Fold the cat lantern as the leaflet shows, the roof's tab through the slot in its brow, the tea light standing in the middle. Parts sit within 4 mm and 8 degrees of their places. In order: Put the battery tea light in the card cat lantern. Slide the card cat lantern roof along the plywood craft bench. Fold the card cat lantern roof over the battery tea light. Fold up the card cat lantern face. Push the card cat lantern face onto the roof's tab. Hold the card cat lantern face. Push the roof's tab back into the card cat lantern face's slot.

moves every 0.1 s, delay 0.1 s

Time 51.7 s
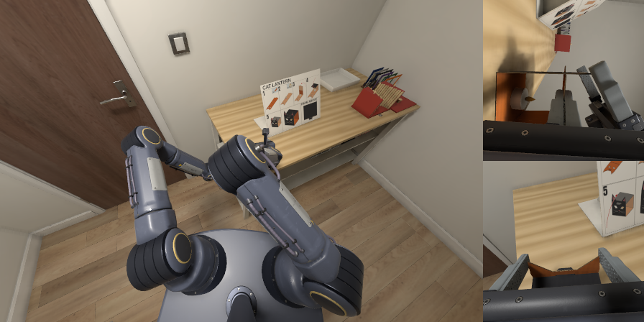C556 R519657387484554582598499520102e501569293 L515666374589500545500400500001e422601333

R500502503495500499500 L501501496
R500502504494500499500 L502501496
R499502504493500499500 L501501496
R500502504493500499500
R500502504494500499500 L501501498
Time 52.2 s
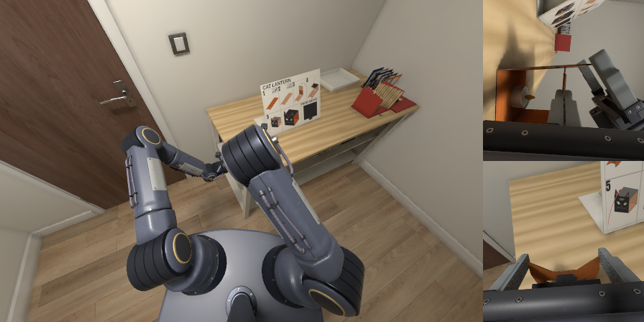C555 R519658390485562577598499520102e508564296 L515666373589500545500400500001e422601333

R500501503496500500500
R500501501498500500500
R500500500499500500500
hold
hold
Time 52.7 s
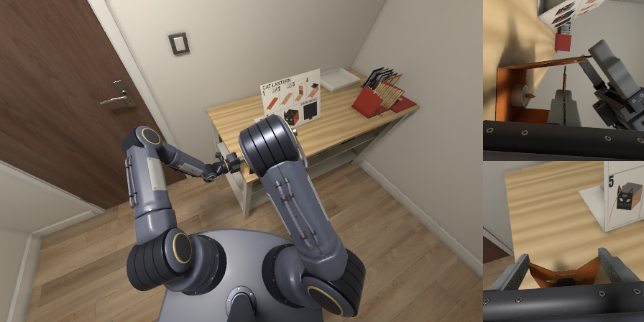C556 R518658392486567573598499520102e515560298 L515666373589500545500400500001e422601333

R501500498
R501499496
R501499495
R502499494
R502499494
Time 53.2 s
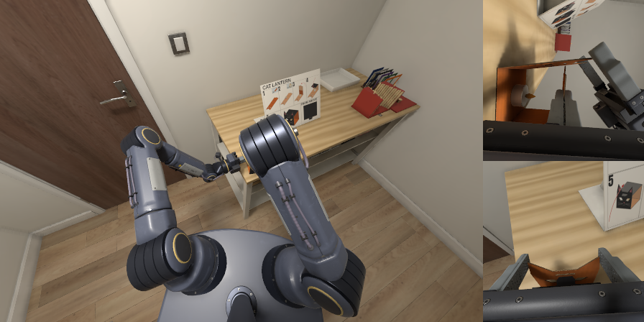C556 R519658391486567573598499520102e515560298 L515666373589500545500400500001e422601333

R502499494
R502499494
R502499494
R501499494
R501500494
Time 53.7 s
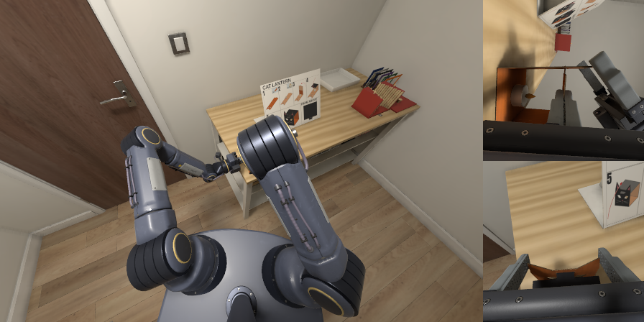C556 R519658388486567573598499520102e514559296 L515666373589500545500400500001e422601333

R502500494
R502500494
R501500494
R501500496
hold
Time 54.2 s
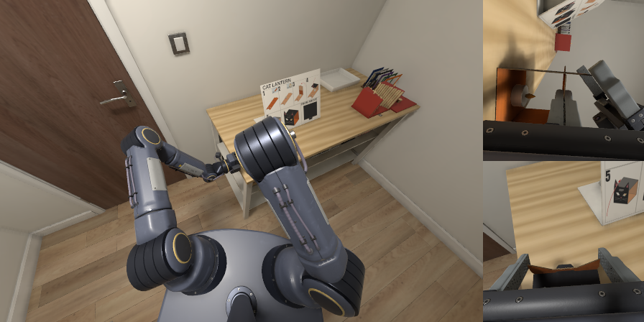C556 R520658385486567573598499520102e513559294 L515666373589500545500400500001e422601333

hold
L501499499500500500500
hold
hold
hold
R501500498500500500508 L501499499501500500524
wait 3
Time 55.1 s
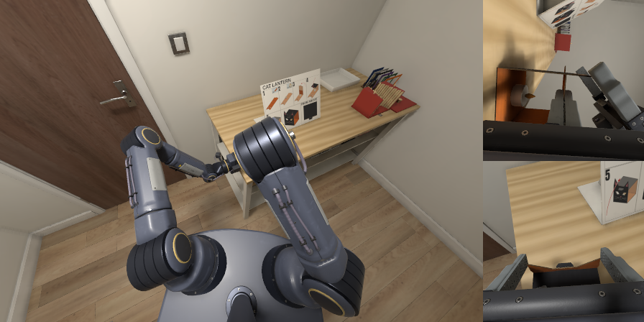C556 R520658385486567573598499520110e512559294 L515666372589500545500400500001e422601333

R500499500
hold
R501495498 L497500497
R502485494 L488501493500500501500
R503474489 L478499488500500501526
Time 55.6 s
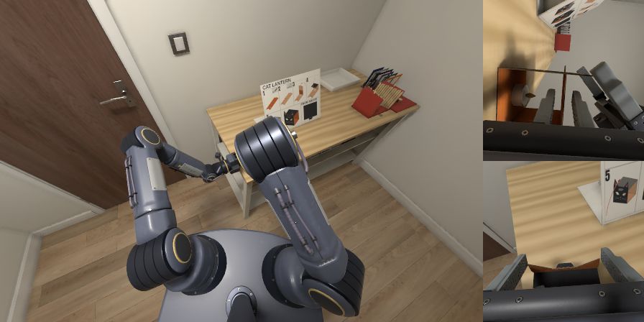C556 R520656384486567573598499520110e513558293 L514666372589500545500400500025e422601333

R504465484 L471496484
R507460480 L468492483
R510460476 L469483484
R513462474 L473479486
R514463472 L478479488
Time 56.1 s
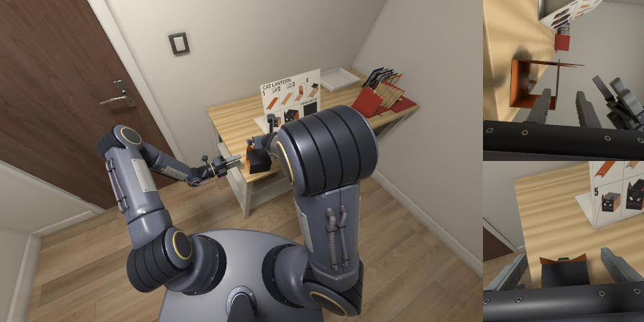C556 R524637375486567573598499520110e527543280 L498662364589501545501400500044e412594326

R513466474 L485485491
R511472479 L494492495
R508480485 L499497498
R505490492
hold
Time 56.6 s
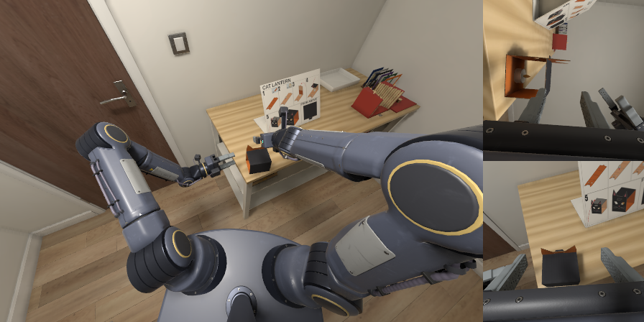C555 R529623365486567573598499520110e550533264 L493656361589501545501400500051e408586321

hold
hold
hold
hold
hold
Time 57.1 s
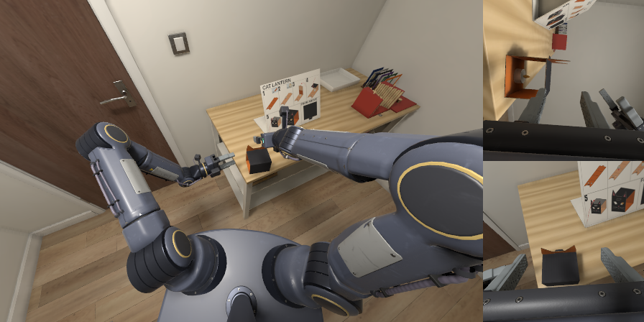C555 R529623364486567573598499520110e552533264 L493656361589501545501400500051e408586321

hold
hold
hold
hold
